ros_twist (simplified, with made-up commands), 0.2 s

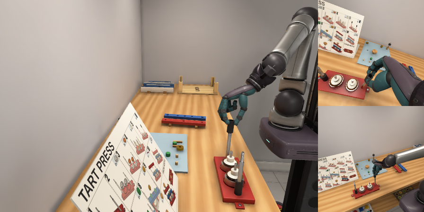R 359 266 171, 9 31 -95, 98 -18 3, 13, tips 14 33 124, 24 60 125, 6 62 124, -10 43 56, -22 42 51. Base. Camera 540 1051 488, 8 -94 -32, -100 -9 0

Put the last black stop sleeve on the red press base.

twist: {linear: {x: 0.000, y: 0.002, z: -0.025}, angular: {x: 0.00, y: 0.00, z: 0.00}}
gripper: {position: 0.000}
thumb: {thumb_x: 0.000, thumb_y: 0.000, thumb_z: 0.000}
index: {index_x: 0.000, index_y: 0.000, index_z: 0.000}
middle: {middle_x: 0.000, middle_y: 0.000, middle_z: 0.000}
ring: {ring_x: 0.000, ring_y: 0.000, ring_z: 0.000}
little: {little_x: 0.000, little_y: 0.000, little_z: 0.000}
cmd_vel: {linear: {x: 0.000, y: 0.000}, angular: {z: 0.00}}
